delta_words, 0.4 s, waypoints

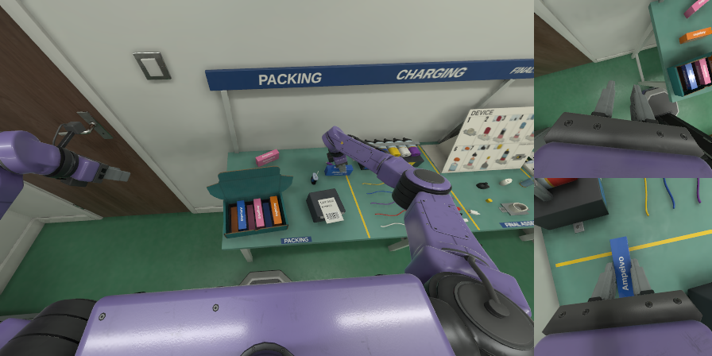R 356 682 510, 45 89 2, 3 0 -100, 29. L -442 439 299, 15 91 40, 93 0 -36, 30. Base. Camera 742, 0 84 55, 100 0 0

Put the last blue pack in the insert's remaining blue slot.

R left 21 up 83 near 59 ccw 26 close 4 L right 0 B500500500
